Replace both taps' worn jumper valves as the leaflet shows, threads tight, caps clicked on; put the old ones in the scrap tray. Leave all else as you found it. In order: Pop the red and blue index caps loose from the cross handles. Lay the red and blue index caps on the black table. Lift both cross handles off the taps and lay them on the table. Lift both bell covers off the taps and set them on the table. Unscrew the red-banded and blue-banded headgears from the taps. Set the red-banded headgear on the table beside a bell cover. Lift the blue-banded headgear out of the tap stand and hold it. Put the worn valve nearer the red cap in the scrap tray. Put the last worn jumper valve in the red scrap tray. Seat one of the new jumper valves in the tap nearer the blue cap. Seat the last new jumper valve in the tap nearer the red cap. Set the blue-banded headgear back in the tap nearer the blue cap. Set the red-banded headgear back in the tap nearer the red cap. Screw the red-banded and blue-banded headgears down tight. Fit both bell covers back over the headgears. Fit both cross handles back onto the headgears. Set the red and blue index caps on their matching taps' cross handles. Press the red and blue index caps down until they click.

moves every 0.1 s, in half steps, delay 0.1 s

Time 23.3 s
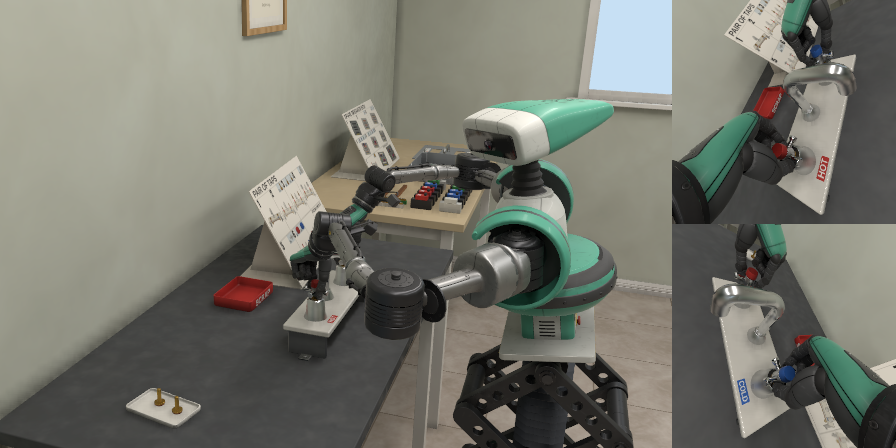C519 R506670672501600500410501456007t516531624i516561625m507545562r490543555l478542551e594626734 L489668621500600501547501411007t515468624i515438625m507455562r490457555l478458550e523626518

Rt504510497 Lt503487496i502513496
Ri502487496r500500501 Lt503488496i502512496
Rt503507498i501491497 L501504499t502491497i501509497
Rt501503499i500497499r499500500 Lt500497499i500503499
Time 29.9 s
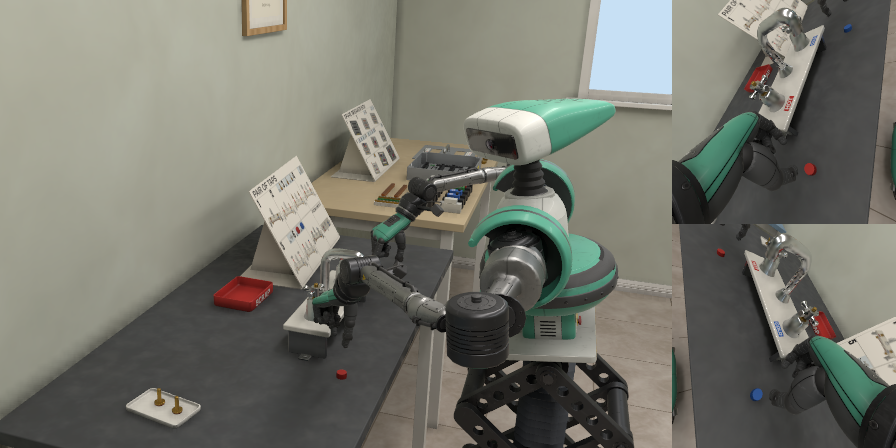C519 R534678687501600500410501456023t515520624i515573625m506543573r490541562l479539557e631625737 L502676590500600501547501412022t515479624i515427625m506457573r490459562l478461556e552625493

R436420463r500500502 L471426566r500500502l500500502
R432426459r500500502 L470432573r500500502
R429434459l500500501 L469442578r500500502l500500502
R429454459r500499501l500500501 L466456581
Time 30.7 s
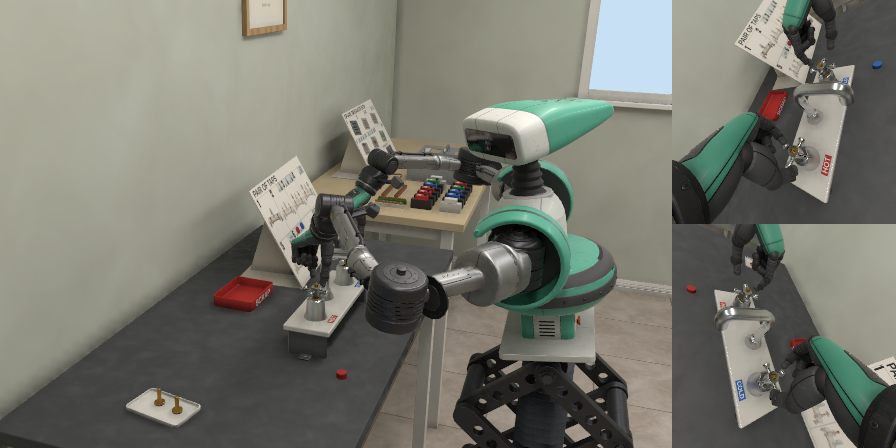C519 R507660671502600500410502456023t515521624i515573625m506543574r490540566l478539559e595622734 L489659620501600501546500411022t515479624i515427625m506457574r490460566l478461560e524623517

R497542497 L500540503
R501522499 L501522499
hold
R501502501
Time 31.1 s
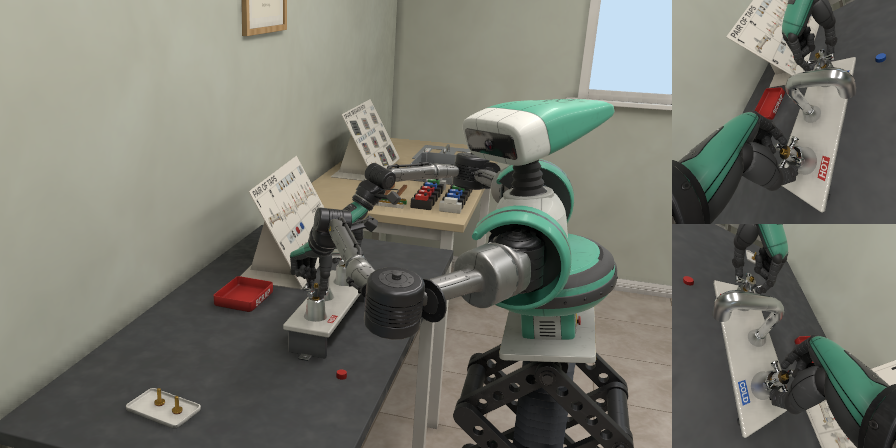C519 R506668671501600500410501456023t515521624i515573625m506543574r490540566l478539559e594626734 L489666621501600501547501412022t515479624i515427625m506457574r490460566l478461560e523626518

hold
Rt500503500i500497500 Lt500498500i500502500
R500498500500498500500t500505500i500495500 L500502500t500496500i500504500
R499500501500496500500t500505500i500495500 L500504500
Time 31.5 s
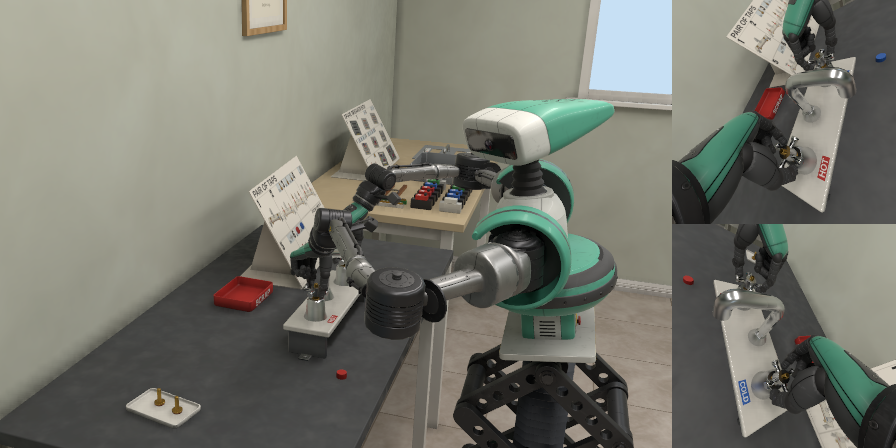C519 R506668671501600500410501456022t515521624i515572625m506543574r490540566l478539559e594626734 L489666621500600501547501412021t515478624i515428625m506457574r490460566l478461560e523626518

R500500503500500500500t500505500i500495500 Lt500497500i500504500
Rt500504500i500495500 Lt500497500i500504500
R501498499500502500500t499504500i500495500 Lt500497500i500504500
Rt499504500i500494500 Lt500497500i500504500
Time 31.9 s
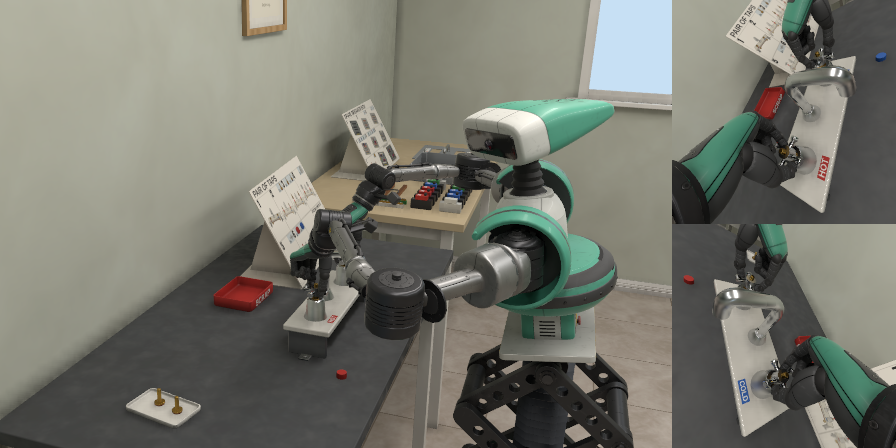C519 R506668671501600500411501455011t516528624i515565626m506543574r490540566l478539559e594626734 L489666621500600501547501412014t515474624i515433625m506457574r490460566l478461560e523626518

R500500500t500504500i501494500 Lt500497500i500504500
Rt500502499i500496499 Lt500497500i500504500
Rt501508498i501492497m500500499r500501499l501501499 Lt500496500i500499500
Rt501513496i502487495m500500497r500500497l501501497 L501500499
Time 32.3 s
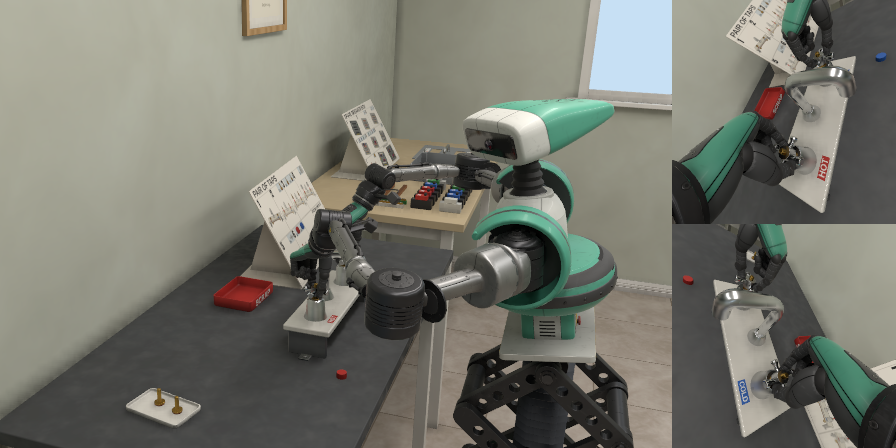C519 R506668671501600500410501455009t515529625i515563626m506543574r490540566l478539559e594626734 L489666621500600501547501412009t515471624i515435626m506457574r490460566l478461560e523626518

Rt501514496i502486495 Lt500497499i500506498
Rt501514496i502485496m500500497r500500497l501500497 Lt500493498i501513497m500500497r500500497l501500498
Rm500500497r500500497 Lt501488496i502517495
Rm500500497r500500497l500500498 Lm500500497r500500497l501500497
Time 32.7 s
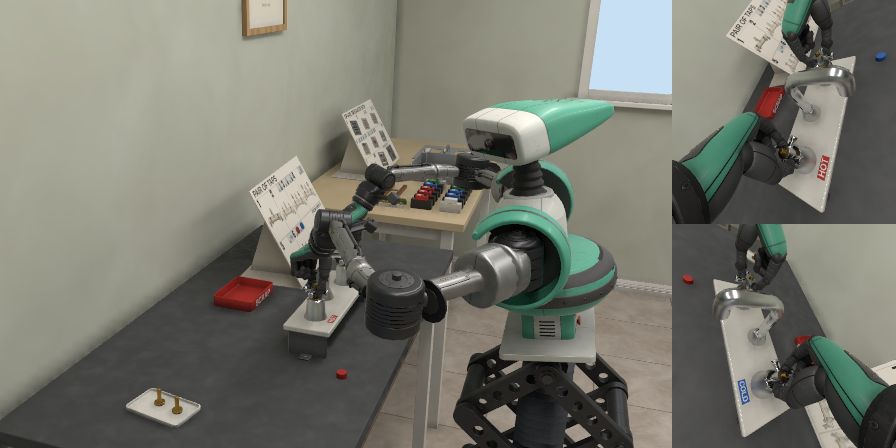C519 R506668671501600500410501455007t515531624i515562626m506544570r490540562l479540556e594626734 L489666621500600501547501412007t515469624i515436625m506456572r490460564l479461558e523626518

Ri502486495m500500497r500500497l500500498 Lm500500497r500500497
Lm500500497l501500498
R503488500m500500497r500501497l500501498 L501488499m500500497r500500497l501500498
R503468500 L501466499m500500497l500500498
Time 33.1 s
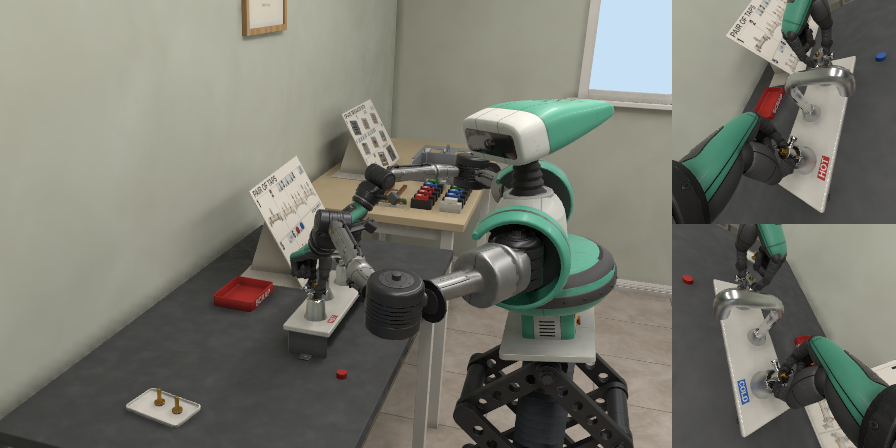C519 R506668671501600500410501455007t515531624i515562626m507544567r490540559l479540553e594626734 L489666621500600501547501412007t515468624i515437625m507456569r490460561l479461556e523626518

R501462499m500500497l500501498 L501460499m500500497r500499497l500500498e497480506
R501476499r499501499l500501499 L503476500
Lm500500497r500499498l500499498
Rm500501499r500501499 L501498499
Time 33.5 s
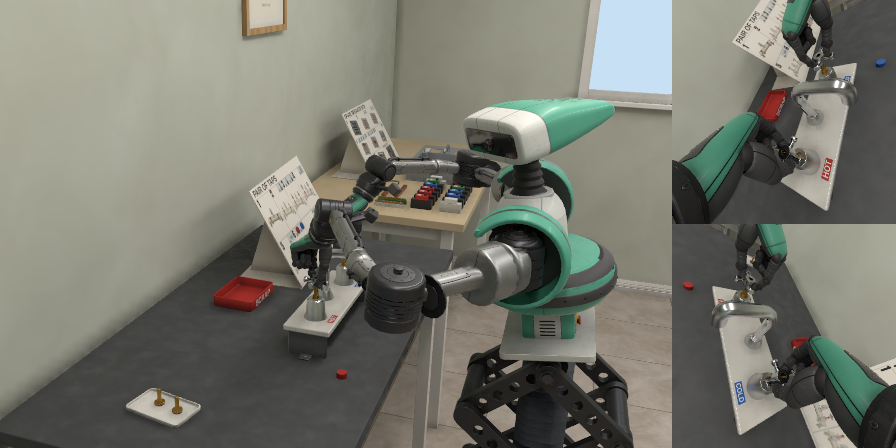C519 R506663671501600500410501455007t515531624i515562626m507544564r490541557l478541551e594624734 L489661621500600501547501412007t515468624i515437625m507456565r490459558l479460553e523623518

hold
Lm500499499r500499499l500499499
Rr499501499
hold
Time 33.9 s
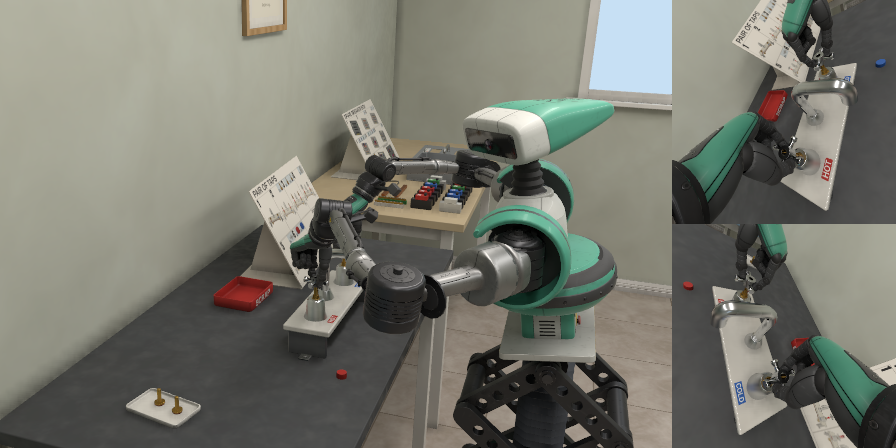C519 R506663671501600500410501455008t515531624i515562625m507545563r490542556l478541551e594624734 L489661621500600501547501411007t515468624i515437625m507456563r490458557l478459552e523623518

Lr499499499l500499499
hold
hold
R503496497
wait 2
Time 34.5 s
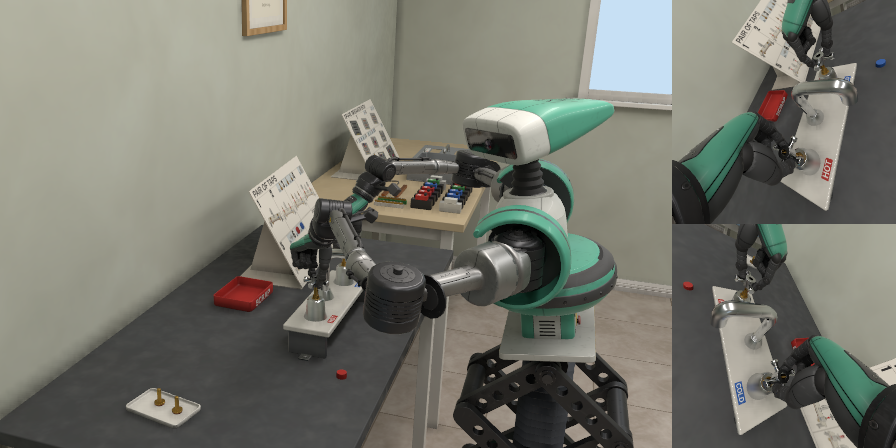C519 R506663671501600500410501456008t515531624i515562625m507545563r489543556l478541551e594624734 L489661621500600501547501412007t515468624i515437625m507455563r490458556l478458551e523623518

hold
R503478500 L501480499
R504460501 L501460499
R509448508 L501448487
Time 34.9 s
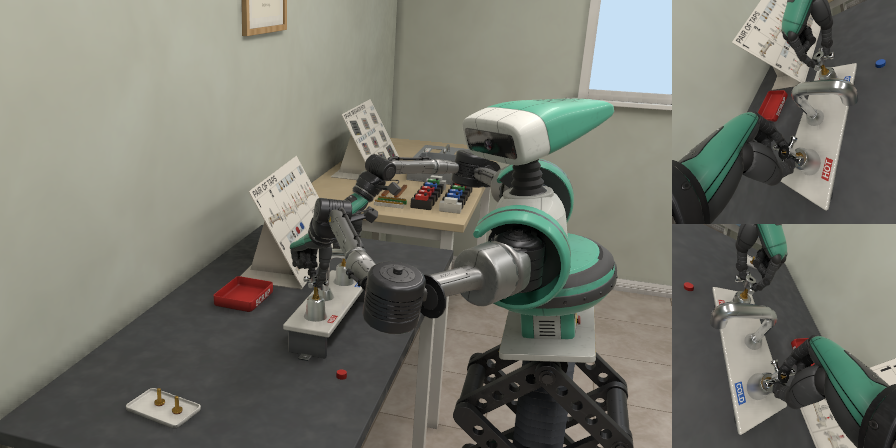C519 R506662671502600500410501455008t515531624i515562626m507545563r489543556l478541551e593624734 L489660621501600501547501412007t515468624i515437625m507455563r490458556l478458551e523623518

R518450519e517480505 L502450474
R531480540e543492513 L501478452
R543516556e570506519 L500516432
R549546562 L501546422500502500500
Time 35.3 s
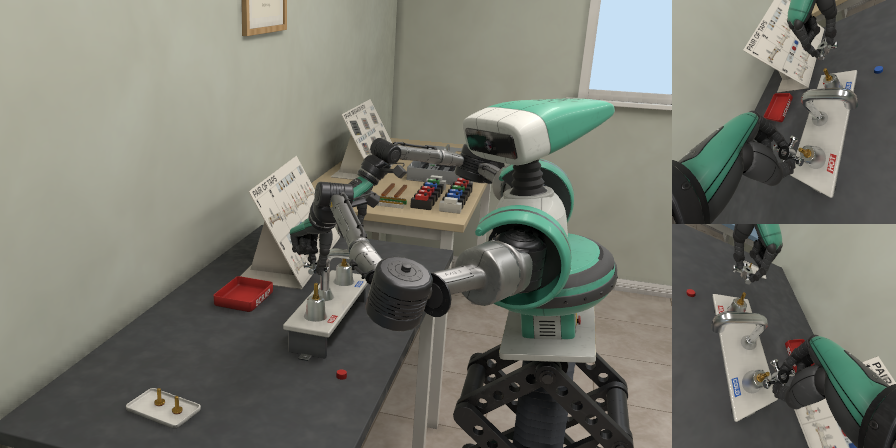C519 R510653676501600500410501455008t515531624i515562625m507545563r489543556l478541551e598621735 L489651615500600501547501412007t515469624i515437625m507455563r490458556l478458551e526621514

R549562562 L504562422
R548574560 L503574423
R545576558 L500576426499500499500
R543576556 L500578429
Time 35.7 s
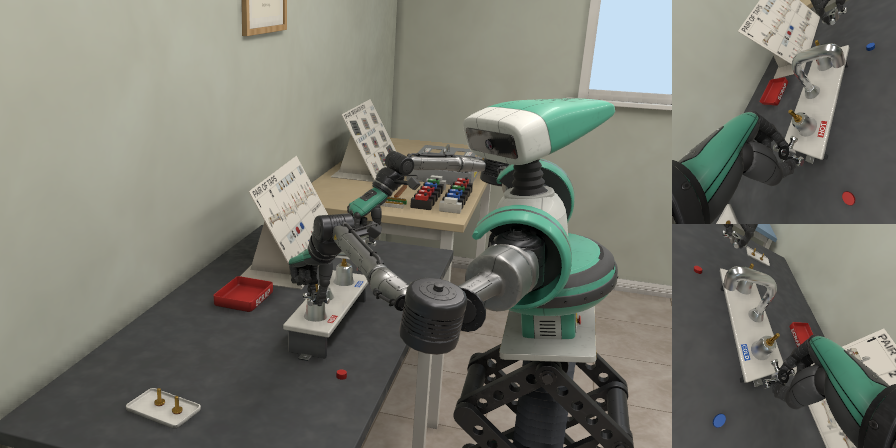C519 R519663687501600500410501455008t515531624i515562625m507545563r489543556l478541551e616624738 L490661600500600501546501411007t515469624i515437625m507455563r490458556l478458551e539624502

R543578556 L502578431
R543580554 L503582432
R540580551 L503582438
R531576540 L501574452
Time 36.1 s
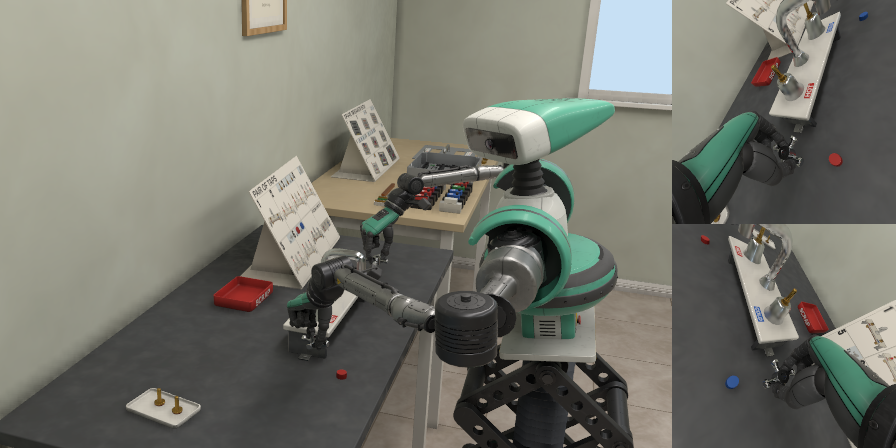C519 R530683701501600500411501455008t515531624i515562625m507545563r489543556l478541551e630625737 L490681583500600501546500411007t515469624i515437625m507455563r490458556l478458551e550625494

R521566528 L500564465
R509548514 L501548482
R502532504 L500534494
R500516500 L500516500
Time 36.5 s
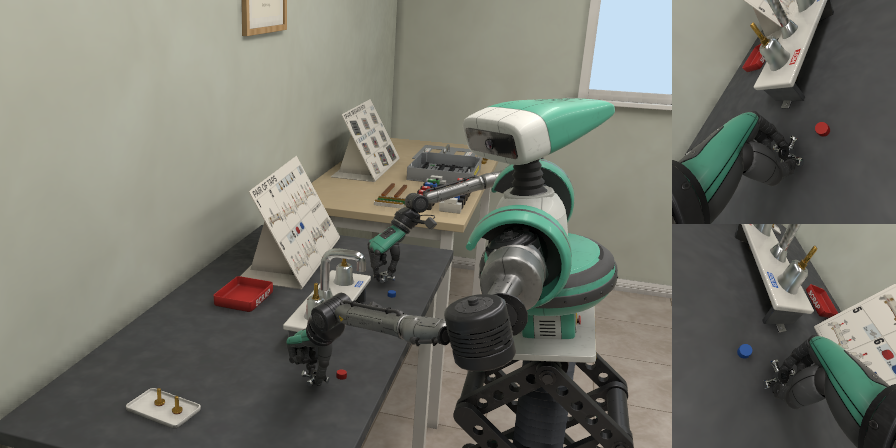C519 R535696707502600499411501455008t515531624i515562625m507545563r489543556l478541551e634626736 L490694575501600501546500411007t515469624i515437625m507455563r490458556l478458551e553626493

hold
hold
hold
hold
hold
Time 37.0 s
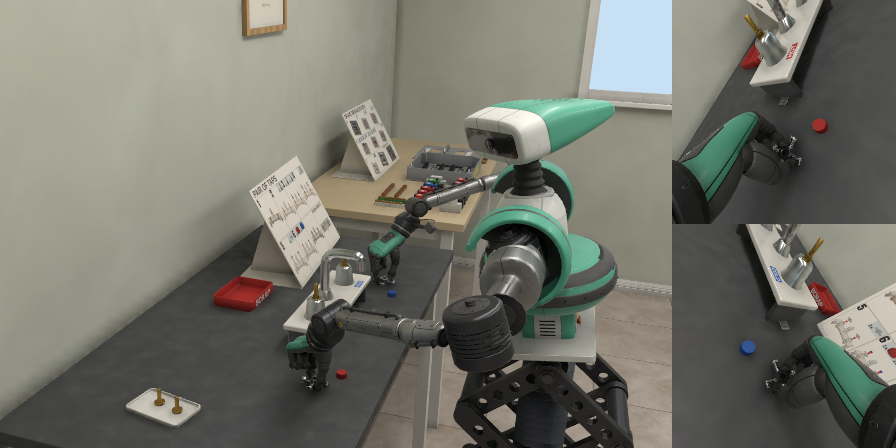C519 R535699707501600500411501455008t515531624i515562625m507545563r489543556l478541551e634626736 L490697575500600501546500411007t515469624i515437625m507455563r490458556l478458551e553626493

R499500501
Rt502514496
hold
R500498500
hold
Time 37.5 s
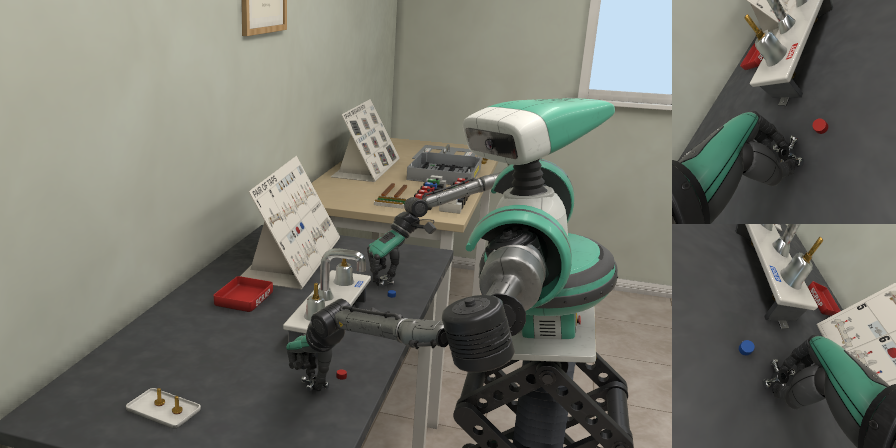C519 R535699708501600500411501455008t515531624i515562625m507545563r489543556l478541551e633626736 L490697575500600501546500411007t515469624i515437625m507455563r490458556l478458551e553626493

hold
Rt501507498i501493498 Lt501494498i501507498
R500496500t499500500i500499500 L500498500t501500500i500501500
Rt500499500i500501500 L500496500t500501500i500499500
R500492500t500499500i500502500 L500492500t500501500i500498500
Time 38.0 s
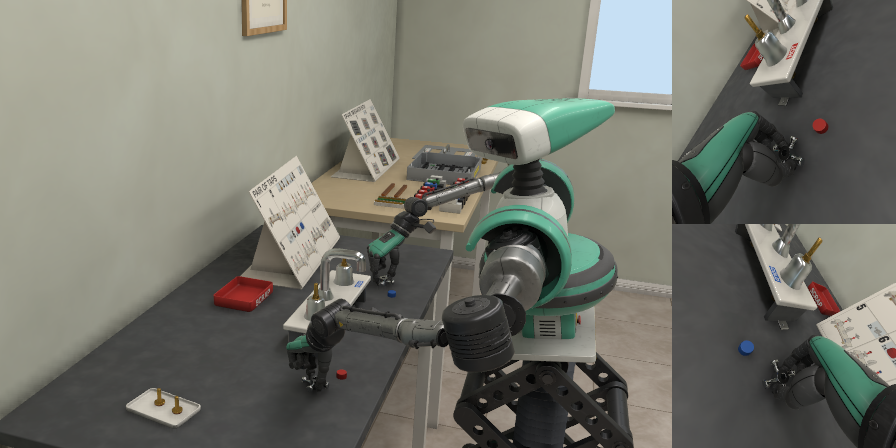C519 R534699708501600500411501455010t515529624i515563626m507545563r489543556l478541551e633626736 L490697575500600500546500411009t515471624i515437625m507455563r490458556l478458551e553626493

R501480499t500498500i500502500 L500480500t500502500i500498500
R501466499t500498500i500502500 L500466500t500502500i500497500
R500464500t500492500i500508500m500498503r500500503l500499502 L500464500t500508500i500492500m500501504r500500503l501502503
R500470500t500488500i500513500m500497505r500499504l501498505 L501470501t500511500i500489500m500502507r500501504l500501503
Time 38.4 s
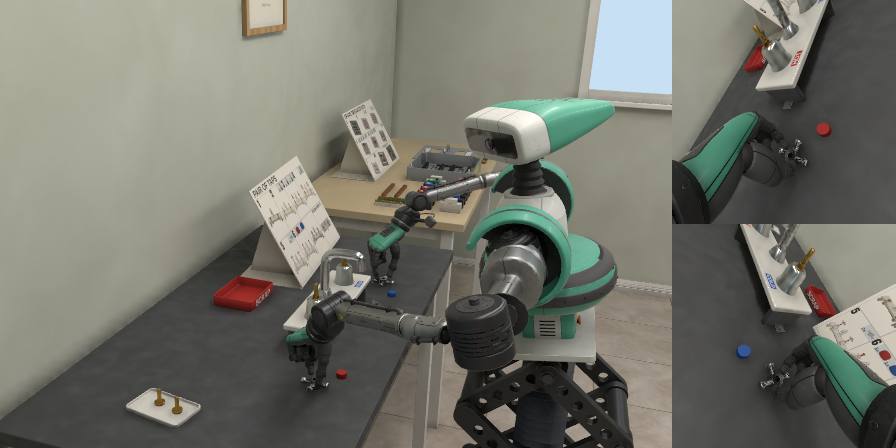C519 R534695708501600500411501455013t515527624i515565626m507545563r489543556l478541551e634625736 L490693575500600501546500411012t515472624i515434625m507455563r490458556l478458551e554625493

R500484500m500498507r500498507l500499504 L500482500i500491500m500502507r500502507l500501503
Rt500495500m500500506 L500494500t500506500i500495500m499500506l501503504
Rm499501505r500501503l500500502 Lm499499504r500500504l501502504
Rm499501504r500500502 Lm500499503r500500502
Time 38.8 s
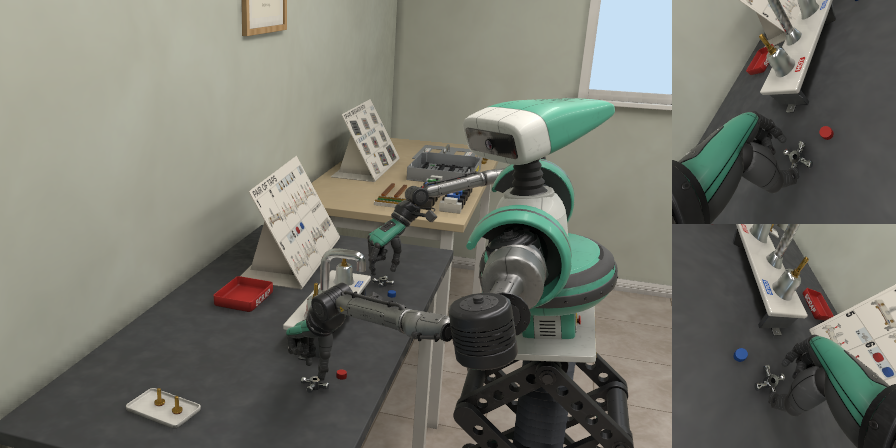C519 R534691708501600500411501455029t515516625i515578626m507542570r490540563l478540556e635625736 L490689575500600500546500411027t515483624i515423625m507457571r490460562l478460555e555625492

Rr500500502l501500502 Lr500500502
Lt500503501i501495501m500500505l500499501
Rr500500501l500500502 Lt500511502i503486502m499497522
R500498500r500499501 Lt500520500i505479500m498475542l500500501
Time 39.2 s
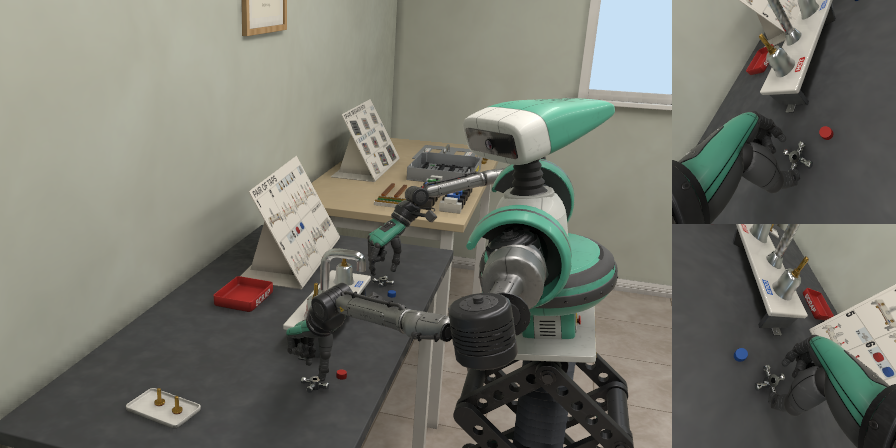C519 R534691708501600500411501455030t515516625i515578626m506543574r490541565l478540558e635625736 L490689575500600500546500411033t515486625i516419626m506457577r490460565l478461558e554625492

Rl500499501 Lt500523498i506481498m500451543r500500501l501500501
Lt500517497i506486497m501443526
Lm502465507
Rl501500500 Lm501482500
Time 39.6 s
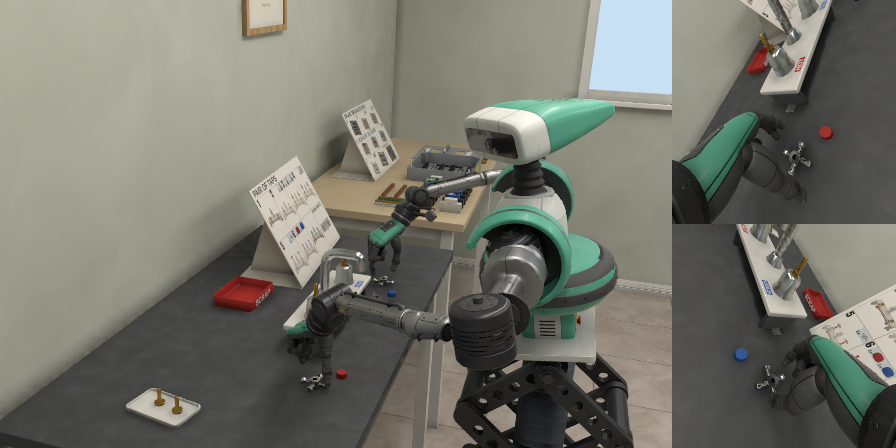C519 R534691708501600500411501455030t515516625i515578626m506543574r490540566l478539559e635625736 L490689575500600500546500411090t515509624i522398625m505411625r490460566l479461559e554625492

Lt500501500
hold
hold
Rt500496501i501505501m500500507
Rt500486501i503515501m499508528
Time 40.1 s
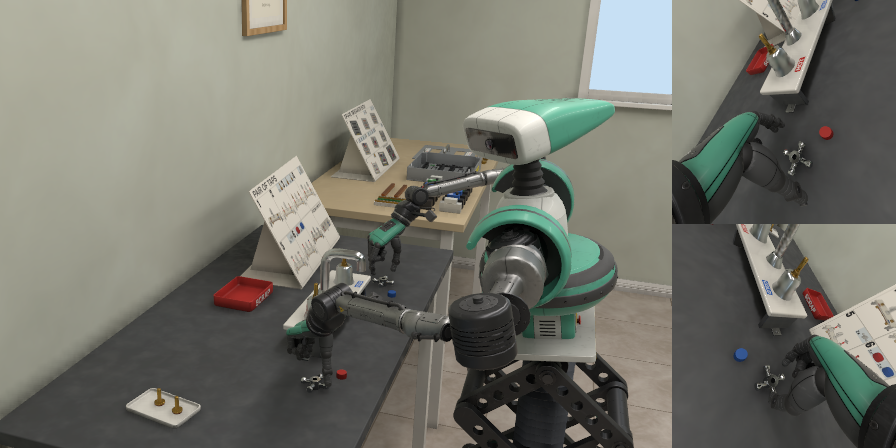C519 R534691708501600500411501455030t515516625i515578626m506543574r490540566l479539559e635625736 L490689575500600500546500411096t515513623i524394624m506394625r490459566l479461559e554625492

Rt500478500i505520500m499535546
Rt500478498i506518498m500559540
Rt500486497i506513497m501547520
Rm502528503
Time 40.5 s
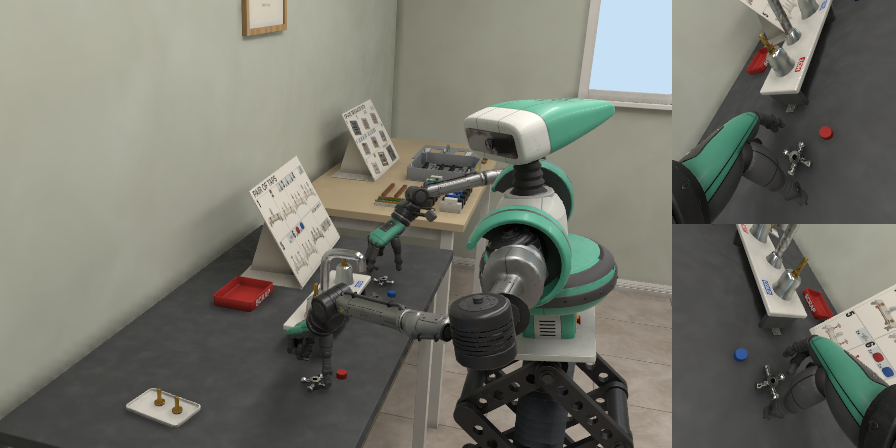C519 R534691708501600500411501455078t515495625i520599626m504576622r490540566l479539559e635625736 L490689575500600500546500411096t515512623i524394624m506394625r490459566l479461559e554625492

Rm501512499
Ri500501500
Rm500503500
hold
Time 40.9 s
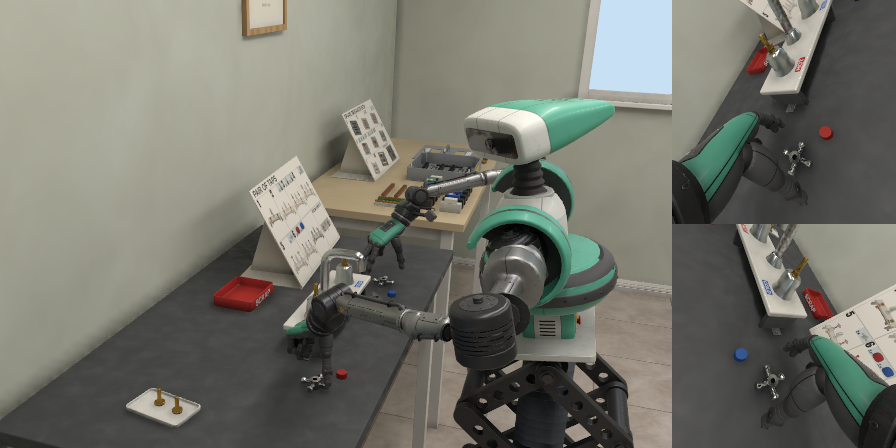C519 R534691708501600500411501455096t515488623i524606624m506606625r490540566l479539559e635625736 L490689575500600500546500411096t515512623i524394624m506394625r490459566l479461559e554625492

hold
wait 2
R494472489t500509501i500496501m500496500 L499476516t500496501i500508501m500504500
R484444477t500514501i500491501m500490500 L500452533t500491501i500514501m500510500
R470430462t500516501i500488501m500488500 L501434552t500489501i500515501m500513500
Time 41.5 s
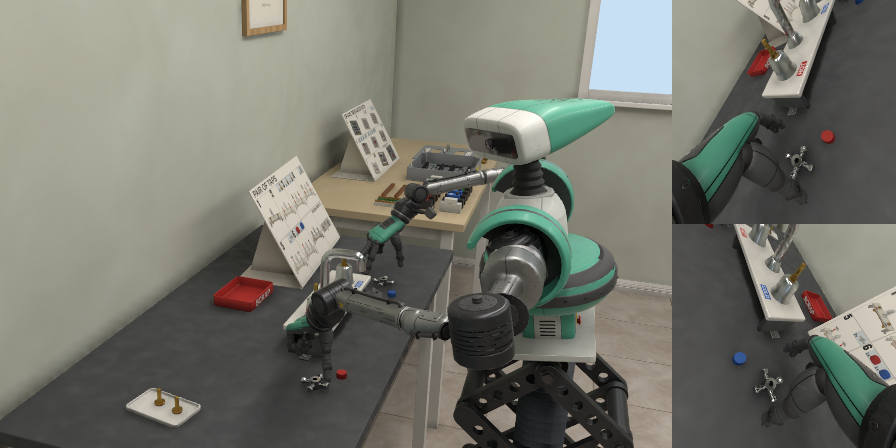C519 R534689707501600500411501455096t515491623i524605625m506605625r490540566l479539559e635625736 L490687576500600501546500411096t515511623i524397625m506394625r490459566l479461559e554625493

R461426448t500513500i500488500m500488500 L500428565t500487500i500513500m500512500
R455426442t500507500i500489500m500488500 L497426574t500488500i500505500m500512500
R452428440t500505500i500499500m500498500e428494507 L499426575t500494500i500504500m500505500e442494536
R452430437t501509500i500497500m500496500r500501498l500500499 L499428578t500495500m500505500e438488543
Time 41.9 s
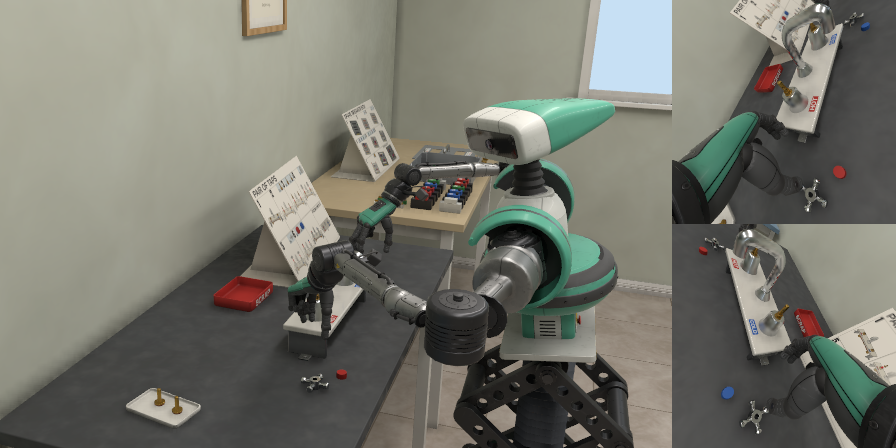C519 R525671695501600500411501455064t515508624i523588626m506588625r490540566l479539559e625625738 L490670592500600501546500411066t515494624i524414625m506412625r490459566l479461559e545626497

R452432434t500501500i500496500m500496500r500501500l500500501 L499432578t500496500i500503500m500501500e437486551
R448446430t500503500i500498500m500497500l501500500 L500444582t500491500i500504500m500503500r500500498l500500499
R446462428t500496500i500498500m500498500r500500501l500500501 L500458585t500499500i500501500m500501500r500501500l500500501
R452500437m500499500 L499496575i500499500m500502500l500500501
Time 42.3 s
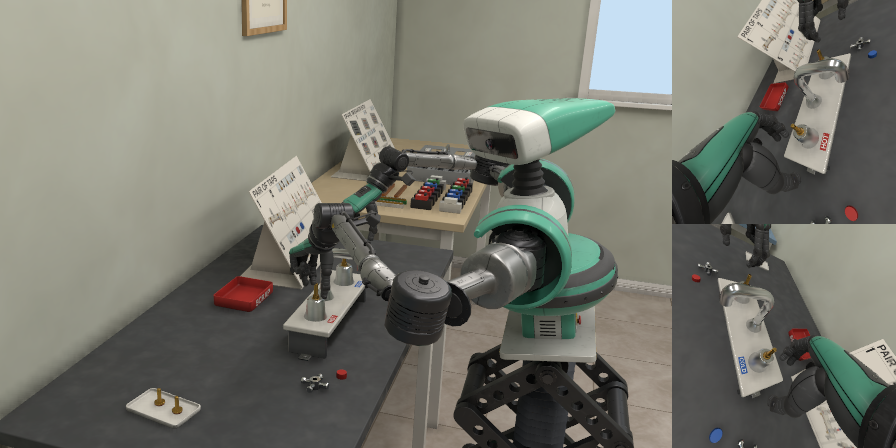C519 R514658680502600500410502455058t515513624i523586626m506585625r490541566l479539560e607623737 L490657609501600500546500411056t515488624i524418625m506415625r490460565l479461559e531623508

R461536451i500498500 L499534559m500501500r500500501
R476566470t500499500 L501564537
R490576485e490520496 L502574518
R497566494e500516500 L503566506
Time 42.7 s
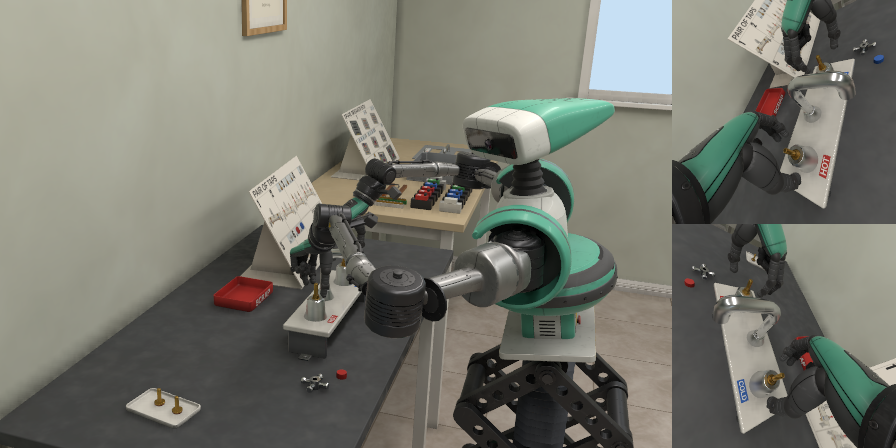C519 R506667671502600500410502456059t515510624i523584626m506584625r490541566l478539560e594625734 L489666620501600500546500411059t515490624i524416625m506416625r490460566l479461560e523625518

R500546497e504514501 L501546501
R503524500 L501522499
R501508501 L501506499
hold
